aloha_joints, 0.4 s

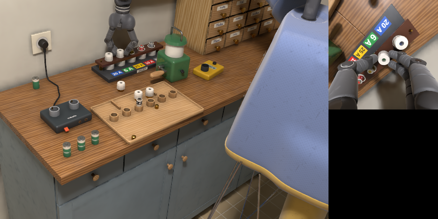R joints 113 25 -117 96 -71 19 133, 812 -109 949, 0 1 -100, 90 44 1, 27, tips 0 -26 176, 15 23 178, -15 24 178. Torso joints 627. Camera -201 1221 1817, 41 -71 -57, -83 -55 9
[1.981, 0.442, -2.048, 1.678, -1.231, 0.331, 2.326, 0.18, 0.000, -0.026, 0.176, 0.015, 0.023, 0.178, -0.015, 0.024, 0.178, 0.627]

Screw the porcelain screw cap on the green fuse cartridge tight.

[2.008, 0.443, -2.034, 1.677, -1.255, 0.358, 2.296, 0.24, 0.000, -0.031, 0.176, 0.015, 0.030, 0.178, -0.015, 0.028, 0.178, 0.627]
